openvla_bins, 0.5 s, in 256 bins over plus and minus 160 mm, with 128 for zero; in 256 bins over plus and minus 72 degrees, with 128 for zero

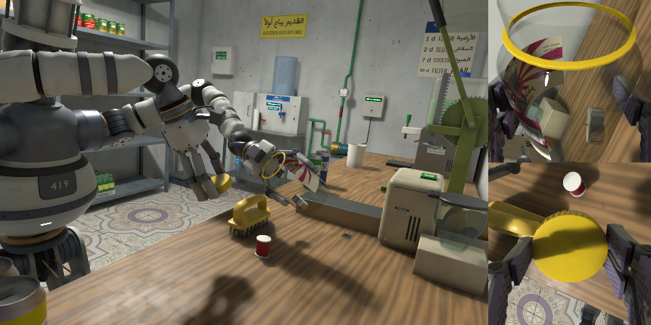R -62 39 649, 38 85 36, -29 48 -83, 67. L 111 44 684, 53 41 -74, -61 79 0, 83. Camera 342, 8 -97 -22

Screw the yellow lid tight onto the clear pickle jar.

177 83 126 141 143 100 122 128 128 128 128 128 128 155
